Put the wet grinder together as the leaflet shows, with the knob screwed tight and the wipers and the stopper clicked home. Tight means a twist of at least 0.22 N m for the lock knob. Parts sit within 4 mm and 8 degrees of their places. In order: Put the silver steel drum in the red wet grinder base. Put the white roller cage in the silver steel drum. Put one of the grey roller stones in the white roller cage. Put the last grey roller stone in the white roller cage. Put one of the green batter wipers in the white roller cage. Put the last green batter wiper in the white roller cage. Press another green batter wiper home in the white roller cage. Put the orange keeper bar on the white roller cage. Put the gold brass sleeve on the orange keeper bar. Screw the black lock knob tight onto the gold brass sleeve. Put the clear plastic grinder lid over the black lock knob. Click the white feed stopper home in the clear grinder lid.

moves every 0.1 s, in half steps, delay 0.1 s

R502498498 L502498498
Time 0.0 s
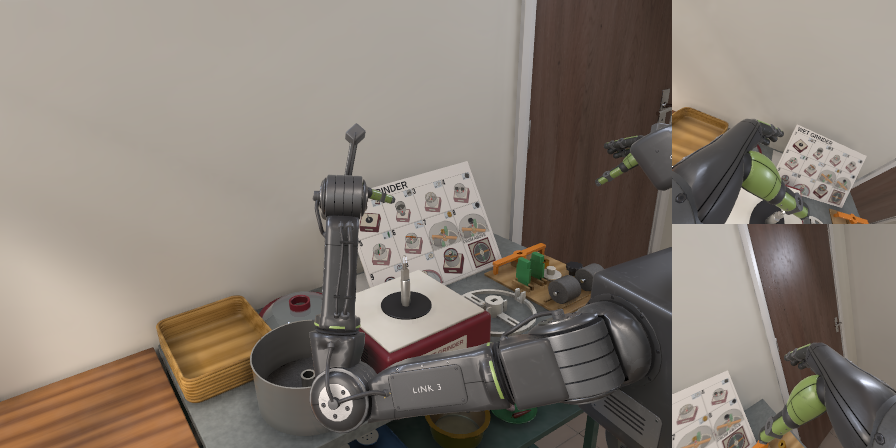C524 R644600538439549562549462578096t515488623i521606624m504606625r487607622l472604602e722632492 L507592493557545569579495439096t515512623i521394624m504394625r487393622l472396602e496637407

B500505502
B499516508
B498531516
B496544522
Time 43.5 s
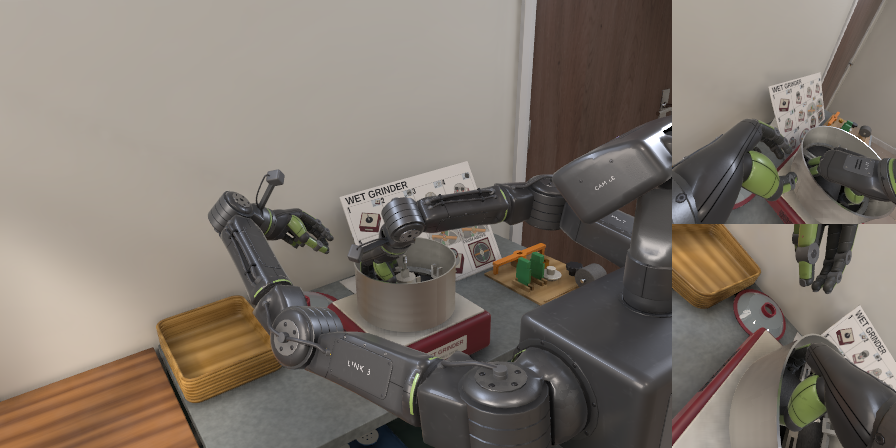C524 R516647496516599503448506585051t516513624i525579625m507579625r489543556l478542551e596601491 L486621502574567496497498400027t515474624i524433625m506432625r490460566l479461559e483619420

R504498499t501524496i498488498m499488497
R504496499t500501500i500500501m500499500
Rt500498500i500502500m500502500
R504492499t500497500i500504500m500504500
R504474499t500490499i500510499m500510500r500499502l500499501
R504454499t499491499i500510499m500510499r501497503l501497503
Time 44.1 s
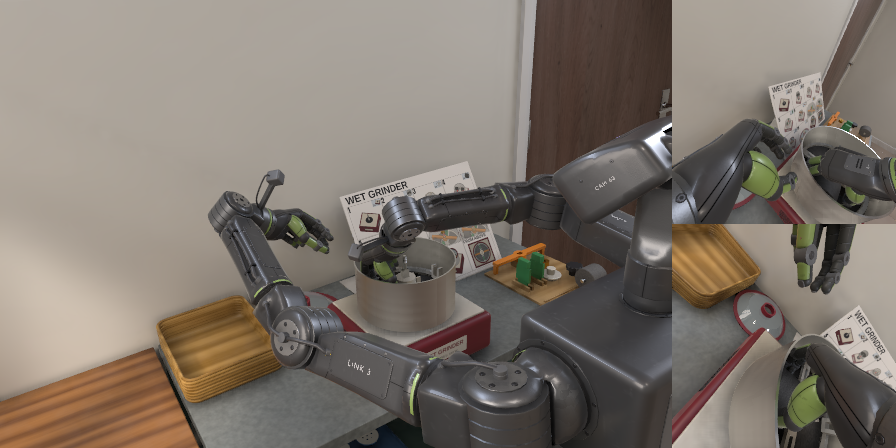C524 R516646496516599503448506585058t516509625i524583626m507583626r490543556l478542551e596601491 L486621502574567496497498400027t515474624i524433625m506432625r490460566l479461559e483619420

R506430501t499496500i500504500m500504500r500498506l501498505e498458490
R512410502t499502500i499499500m500499500r500499504
R532410509502500498500l500500502
R554424520r500500502l500501503
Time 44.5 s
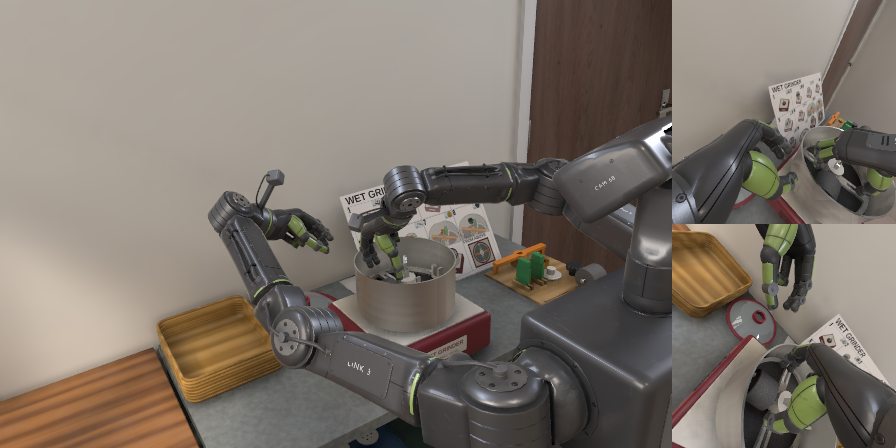C524 R518630496516599504448506585070t515504624i524589625m507589625r490541561l479539556e597593489 L486621502574567496497498400027t515474624i524433625m506432625r490460566l479461559e483619420

R575442529502500498500r500500502
R590460535504500497500r500500502
R599480537503502495500r500500502l500500501
R601494537503502495500r500500502e587502527
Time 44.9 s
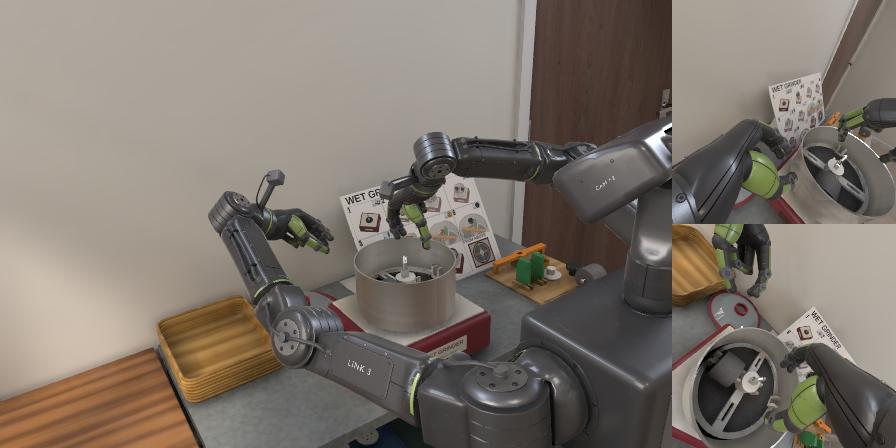C524 R535619503518598506448505585068t515505624i524588625m507588625r490540564l478540558e610587493 L486621502574567496497498400027t515474624i524433625m506432625r490460566l479461559e483619420

R601506537503502495500r500500502e590506522
R599512537503500495500l501499501e592512518
R599518537503500493500
R599524537503502493500
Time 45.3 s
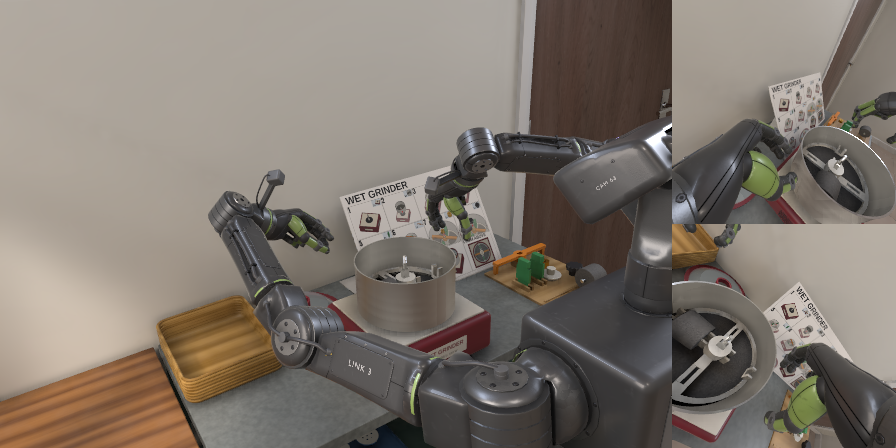C524 R557621511521597508449504586068t515505624i524588625m507588625r490540566l478539559e630589498 L486621502574567496497498400027t515474624i524433625m506432625r490460566l479461559e483619420

R597528536503502495500
R595530536503500495500
R595532536503500495500e592528490
R592534534503502495500e589528484
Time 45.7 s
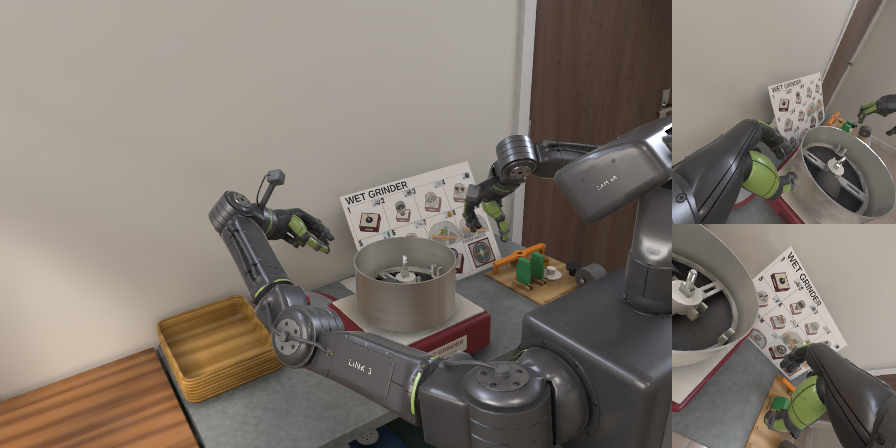C524 R578628520525596511449504586068t515505624i524588625m507588625r490540566l479539559e651595499 L486621502574567496497498400027t515474624i524433625m506432625r490460566l479461559e483619420

R592536534503502495500e584530479
R592538534503500495500e583528471
R590538535505500495500
R590540533505500495500
